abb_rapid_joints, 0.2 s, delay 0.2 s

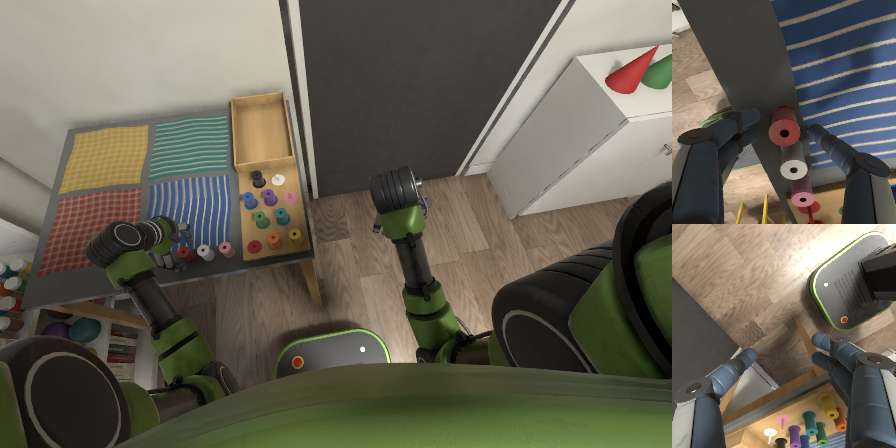R joints -11 -9 134 -25 -93 -148, 418 -202 134, 0 0 -100, -87 50 0, 60, tips 0 -39 145, 12 38 146, -12 38 146. L joints 26 -5 114 29 -81 134, 455 344 40, 0 0 -100, 92 -38 0, 53, tips 0 35 145, 12 -34 146, -12 -35 147. Torso joints 603. Base. Camera 93 -11 808, 43 -8 -90, -18 -98 0
T_ROB_R: MoveAbsJ [-11.3,-8.7,134.3,-25.3,-93.0,-147.7], vmax, fine, tool0;
T_ROB_R: g_MoveTo 59.8;
T_ROB_R: Set_thumb [0.0,-38.9,145.2];
T_ROB_R: Set_index [11.5,37.9,146.4];
T_ROB_R: Set_middle [-11.5,37.9,146.4];
T_ROB_L: MoveAbsJ [25.9,-4.7,113.6,29.2,-81.1,134.4], vmax, fine, tool0;
T_ROB_L: g_MoveTo 52.9;
T_ROB_L: Set_thumb [0.0,35.5,145.0];
T_ROB_L: Set_index [11.5,-34.4,146.5];
T_ROB_L: Set_middle [-11.5,-34.6,146.8];
Set_torso [603.1];
Set_base [0.0,0.0,0.0];

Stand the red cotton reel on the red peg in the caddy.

T_ROB_R: g_MoveTo 60.6;
T_ROB_R: Set_thumb [0.0,-39.5,145.0];
T_ROB_R: Set_index [11.5,38.5,146.4];
T_ROB_R: Set_middle [-11.5,38.5,146.4];
T_ROB_L: MoveAbsJ [26.0,-4.9,113.0,29.3,-80.2,134.0], vmax, fine, tool0;
T_ROB_L: g_MoveTo 44.9;
T_ROB_L: Set_thumb [0.0,31.5,146.0];
T_ROB_L: Set_index [11.5,-29.4,146.5];
T_ROB_L: Set_middle [-11.5,-29.6,146.8];
Set_base [0.1,0.1,0.0];
